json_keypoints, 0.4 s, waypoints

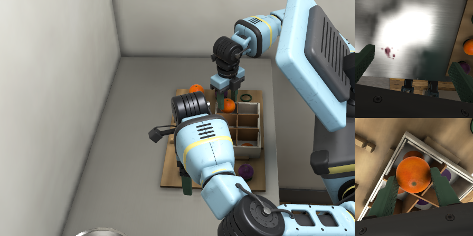R 462 -293 1002, 0 0 -100, -60 -80 0, 49. L 467 174 1158, 0 0 -100, 0 -100 0, 110. Base. Camera 249 972 2074, 22 -71 -66, -97 -24 -6
{"right": {"points": [462.1, -293.5, 1122.4, 482.6, -266.0, 1002.4, 441.5, -320.9, 1002.4]}, "left": {"points": [467.4, 174.3, 1278.2, 467.3, 109.2, 1158.2, 467.3, 239.2, 1158.1]}, "base": [0.0, 0.0, 0.000]}

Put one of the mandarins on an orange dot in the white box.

{"right": {"points": [461.4, -293.3, 1096.0, 481.2, -267.0, 976.1, 442.2, -319.2, 975.9]}}
